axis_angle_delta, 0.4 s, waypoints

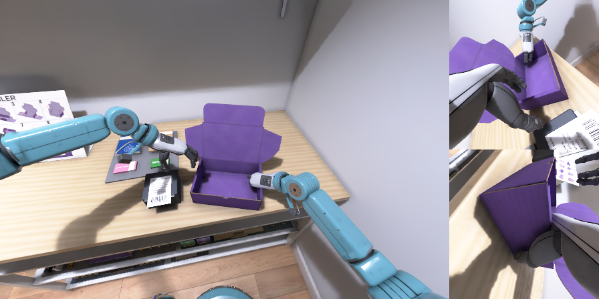R 516 -136 823, 59 -11 -80, 21 98 2, 5, tips 15 37 124, 21 57 123, 5 58 126. L 485 151 956, 0 0 -100, -25 97 0, 70, tips 15 -5 125, 21 -89 125, 4 -90 125. Base. Head 0 46. Camera 137 1 1397, 70 0 -72, 0 -100 0

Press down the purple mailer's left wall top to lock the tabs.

right position: 0.7 0.0 -0.1; rotation: -0.07 0.05 -1.00 0.6; gripper: 0.0; thumb: 0.2 1.4 -0.5; index: 0.0 -0.3 -0.1; middle: 0.0 -0.7 -0.3
left position: 0.0 -0.1 -0.1; rotation: 0.69 0.70 -0.16 0.2; thumb: 0.0 -0.1 0.0; index: 0.0 0.0 0.0; middle: 0.0 0.0 0.0
base: 0.0 0.0 0.0
